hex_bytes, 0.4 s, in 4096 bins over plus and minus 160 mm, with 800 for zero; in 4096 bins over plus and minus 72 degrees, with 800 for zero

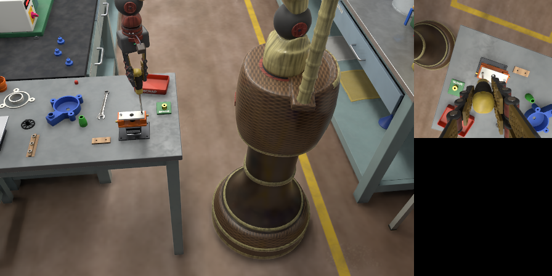R -220 851 1052, -1 100 -1, -89 -2 -46, 31. Base. Camera 1974, 1 74 67, 100 -2 0

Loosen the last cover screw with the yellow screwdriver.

7F17D27F78167FE24BFF7800800800
